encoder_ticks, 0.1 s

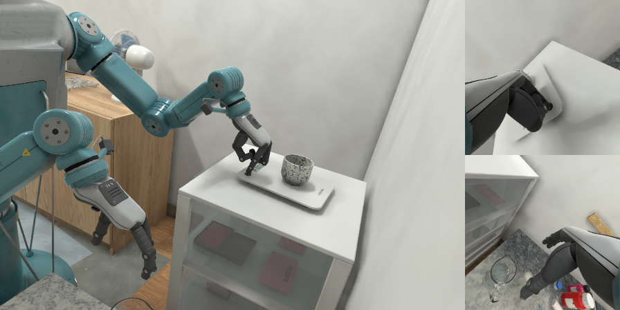R joints 46 3 -34 108 -2 -101 34, 563 -67 774, 0 0 -100, 100 0 0, 96, tips 15 -12 123, 21 106 124, 4 106 125. L joints 56 24 -12 97 23 -94 15, 643 286 832, 1 0 -100, -100 -2 -1, 0, tips 21 -44 80, 18 -47 124, 6 -44 74. Torso joints 163. Camera 863 -399 1167, -34 86 -39, 89 42 16
2571,2078,1659,3275,2030,900,2434,96,15,-12,123,21,106,124,4,106,125,2680,2318,1908,3154,2311,974,2219,0,21,-44,80,18,-47,124,6,-44,74,163

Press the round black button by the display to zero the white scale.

2572,2077,1659,3274,2030,900,2434,96,15,-12,123,21,106,124,4,106,125,2678,2317,1905,3151,2309,972,2221,0,21,-45,80,18,-48,125,6,-44,74,162
